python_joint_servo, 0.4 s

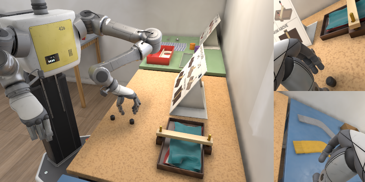R joints 66 93 -64 134 -121 68 -103, 485 -324 204, 3 -1 -100, 98 -17 3, 14, tips 16 30 122, 18 72 124, 7 47 80, -11 43 71. L joints 75 31 -93 127 56 -114 162, 502 64 74, 1 1 -100, -65 -76 -2, 39, tips 14 -23 134, 24 -78 135, 6 -78 135, -11 -79 131. Torso joints 719. Base. Camera 1002 -511 627, -53 68 -50, 80 60 -3
right.servo_j([1.146, 1.632, -1.117, 2.344, -2.119, 1.194, -1.803])
right.gripper.move(0.014)
right.move_thumb(0.016, 0.030, 0.122)
right.move_index(0.018, 0.072, 0.124)
right.move_middle(0.007, 0.047, 0.080)
right.move_ring(-0.011, 0.043, 0.071)
left.servo_j([1.315, 0.547, -1.627, 2.221, 0.982, -1.986, 2.828])
left.gripper.move(0.039)
left.move_thumb(0.014, -0.023, 0.134)
left.move_index(0.024, -0.078, 0.135)
left.move_middle(0.006, -0.078, 0.135)
left.move_ring(-0.011, -0.079, 0.131)
torso.move(0.719)
base.move(0.000, 0.000, 0.000)

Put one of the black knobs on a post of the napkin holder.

right.servo_j([1.145, 1.633, -1.117, 2.344, -2.118, 1.192, -1.804])
right.gripper.move(0.013)
right.move_thumb(0.017, 0.030, 0.122)
right.move_ring(-0.011, 0.044, 0.071)
left.servo_j([1.297, 0.552, -1.727, 2.154, 0.905, -1.877, 2.815])
left.move_ring(-0.011, -0.078, 0.131)
